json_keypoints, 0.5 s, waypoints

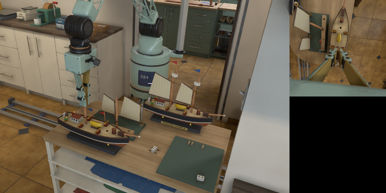R 835 -193 1024, 0 -1 -100, 96 -28 0, 8. Base. Camera 1814 217 1635, -87 -12 -49, -16 99 4
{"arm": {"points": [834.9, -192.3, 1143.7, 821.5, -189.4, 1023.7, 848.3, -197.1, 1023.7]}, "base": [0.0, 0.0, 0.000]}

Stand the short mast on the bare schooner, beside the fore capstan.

{"arm": {"points": [834.9, -192.3, 1143.6, 816.5, -187.9, 1023.6, 853.2, -198.5, 1023.7]}}
